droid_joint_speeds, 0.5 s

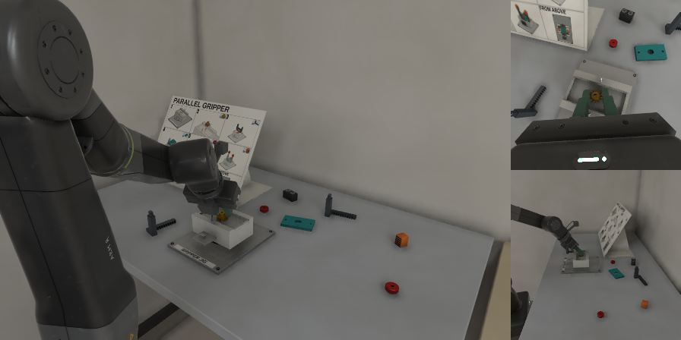R joints -19 4 113 -10 25 17, 482 58 885, 60 13 -79, 17 -99 -3, 23. Torso joints 248. Base. Camera -154 -327 1284, 84 39 -37, 42 -91 0

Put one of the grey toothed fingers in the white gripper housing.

[0.35, 0.18, -0.45, 0.32, 0.26, -0.48, 0.66, 0.000, 0.000, 0.000, 0.000]
